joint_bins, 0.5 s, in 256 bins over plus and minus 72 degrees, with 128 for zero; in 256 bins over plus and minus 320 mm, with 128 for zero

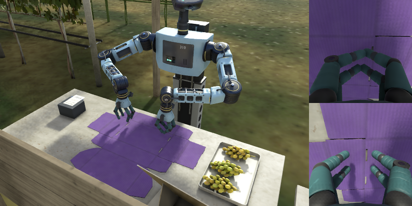R joints 62 48 -77 107 71 -85 -32, 442 -174 46, 0 3 -100, 2 100 3, 43, tips 19 -29 131, 19 30 131, -19 30 131, -19 -30 131. L joints 65 34 -81 101 70 -87 -24, 443 88 49, 0 -4 -100, 1 100 -4, 0, tips 19 12 127, 19 2 120, -19 -5 124, -19 7 125. Torso joints 695. Base. Camera 1341 543 856, -73 -42 -53, -49 87 -1

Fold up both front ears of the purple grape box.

119 150 136 139 142 146 114 22 128 132 128 128 124 128 128 124 128 128 132 128 118 156 137 145 139 146 115 36 128 127 128 128 128 128 128 128 128 128 128 128 128 128 128 128
